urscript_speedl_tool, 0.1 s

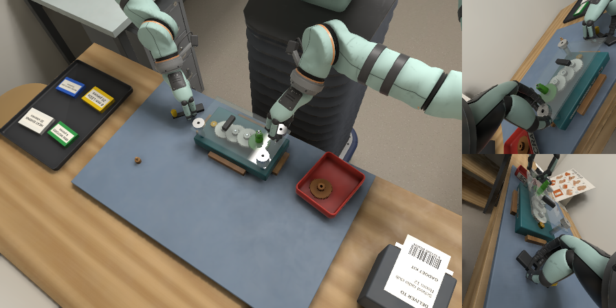R -174 710 544, 0 100 0, 32 0 -95, 17, tips 13 23 104, 17 52 105, 4 53 105. L 47 641 425, 0 100 0, 73 0 68, 20, tips 13 -23 104, 18 -57 105, 4 -55 105. Base. Camera 1558, -8 86 50, 100 10 0

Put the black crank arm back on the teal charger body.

speedl(in_tool([0.000, 0.000, 0.000, 0.00, 0.00, 0.00]), a=5) # right
rq_move(247) # right
set_thumb([0.000, 0.000, 0.000]) # right
set_index([0.000, 0.000, 0.000]) # right
set_middle([0.000, 0.000, 0.000]) # right
speedl(in_tool([0.000, 0.000, 0.000, -0.01, 0.00, 1.87]), a=5) # left
rq_move(239) # left
set_thumb([0.000, 0.000, 0.000]) # left
set_index([0.000, 0.000, 0.000]) # left
set_middle([0.000, 0.000, 0.000]) # left
set_base([0.000, 0.000, 0.00])
